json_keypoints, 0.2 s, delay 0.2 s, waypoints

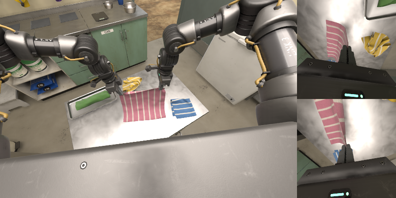R 477 -118 1024, -6 7 -100, 100 1 -6, 2. L 475 124 1012, -6 -21 -98, 100 0 -6, 2. Base. Head -7 60. Camera 116 3 1535, 49 -7 -87, -12 -99 1
{"right": {"points": [484.3, -126.0, 1143.8, 465.8, -117.8, 1025.0, 487.6, -117.7, 1023.7]}, "left": {"points": [482.2, 149.2, 1129.1, 486.4, 124.2, 1011.3, 464.2, 124.2, 1012.6]}, "base": [0.0, 0.0, 0.000], "head": [-0.122, 1.050]}

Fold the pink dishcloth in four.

{"right": {"points": [517.7, -125.6, 1116.9, 496.7, -117.3, 998.6, 516.6, -117.2, 996.8]}, "left": {"points": [517.2, 149.0, 1101.7, 515.9, 123.6, 984.0, 496.0, 123.7, 985.9]}, "base": [0.1, 0.0, 0.000]}
